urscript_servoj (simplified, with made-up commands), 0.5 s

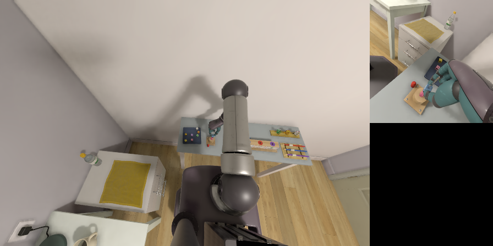R joints 1 78 -17 75 -130 -69 36, 463 -12 116, -24 -6 -97, -23 97 0, 3, tips 17 34 124, 16 60 125, 6 45 63, -10 43 56, -22 41 51. Torso joints 887. Base. Head 5 59. Camera 12 160 998, 52 5 -85, 9 -100 0
servoj([0.0129, 1.3698, -0.3036, 1.3176, -2.2649, -1.2037, 0.6274])
rq_move(247)
set_thumb([0.017, 0.034, 0.124])
set_index([0.016, 0.060, 0.125])
set_middle([0.006, 0.045, 0.063])
set_ring([-0.010, 0.043, 0.056])
set_little([-0.022, 0.041, 0.051])
set_torso([0.887])
set_base([0.000, 0.000, 0.0000])
set_head([0.0888, 1.0222])

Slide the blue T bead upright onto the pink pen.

servoj([0.0118, 1.3981, -0.3014, 1.2950, -2.2642, -1.1971, 0.6167])
rq_move(221)
set_thumb([0.016, 0.027, 0.124])
set_index([0.015, 0.067, 0.125])
set_middle([0.006, 0.044, 0.065])
set_ring([-0.010, 0.043, 0.057])
set_little([-0.022, 0.041, 0.052])
